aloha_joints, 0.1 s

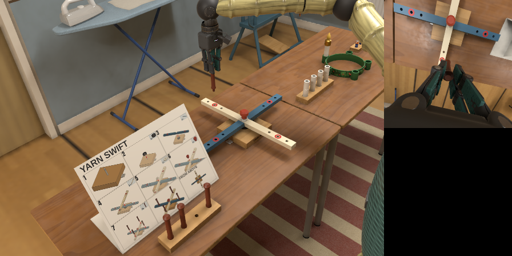R joints 120 49 65 83 -70 -90 51, 832 -378 265, 0 1 -100, 35 94 1, 18. Torso joints 492. Base. Camera 238 751 959, 42 -67 -61, -88 -48 -9
[2.088, 0.848, 1.136, 1.441, -1.227, -1.578, 0.884, 0.16, 0.492, 0.000, 0.000, 0.000]

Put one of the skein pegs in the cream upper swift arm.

[2.058, 0.863, 1.115, 1.417, -1.253, -1.534, 0.840, 0.01, 0.492, 0.000, 0.000, 0.000]
